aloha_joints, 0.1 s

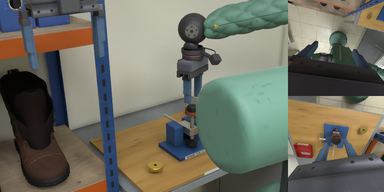R joints -22 135 36 117 -51 77 23, 624 -283 1115, 0 0 -100, -38 93 0, 50. L joints 158 46 -103 115 147 -104 71, 414 163 1363, 0 0 -100, 0 -100 0, 110. Torso joints 507. Base. Camera -172 354 1515, 81 -47 -36, -52 -86 -4
[2.751, 0.808, -1.796, 2.012, 2.572, -1.811, 1.239, 1.00, -0.390, 2.351, 0.636, 2.036, -0.886, 1.350, 0.404, 0.45, 0.507, 0.000, 0.000, 0.000]

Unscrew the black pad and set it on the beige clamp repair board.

[2.751, 0.808, -1.796, 2.012, 2.571, -1.811, 1.238, 1.00, -0.387, 2.365, 0.608, 2.047, -0.885, 1.317, 0.501, 0.45, 0.507, 0.000, 0.000, 0.000]
